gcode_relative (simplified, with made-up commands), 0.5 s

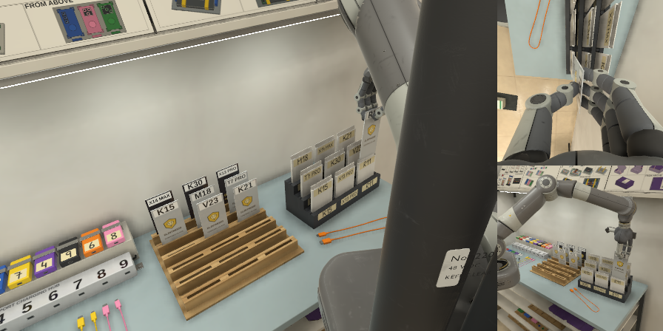R 715 -132 307, 10 14 -98, 83 54 16, 0, tips 0 -12 175, 30 8 177, 0 7 178, -30 7 178. Camera -204 263 735, 85 2 -53, -5 -99 -11

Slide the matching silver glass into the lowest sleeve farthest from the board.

G91 G1 X0.2 Y4.4 Z-30.1 A-1.4 B-1.0 C0.0 S0.3
